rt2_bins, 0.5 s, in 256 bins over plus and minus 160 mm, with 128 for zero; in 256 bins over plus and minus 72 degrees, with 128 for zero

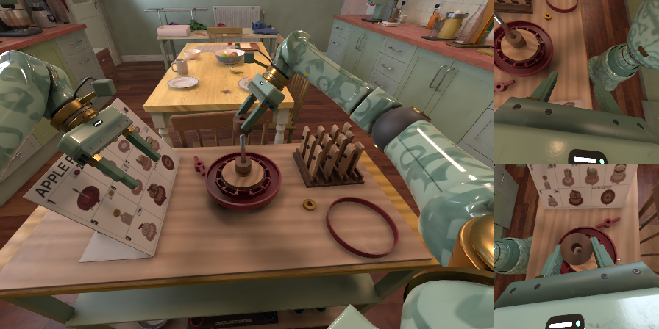R 606 -319 274, 17 63 -76, 96 -27 0, 52. L 548 -44 281, -46 -45 -76, -70 71 0, 71. Base. Head -34 41. Camera 180 -47 560, 62 -42 -66, -56 -83 0

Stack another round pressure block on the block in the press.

0 129 129 114 128 127 128 157 128 128 128 128 128 128 91 128 128 128 128 128
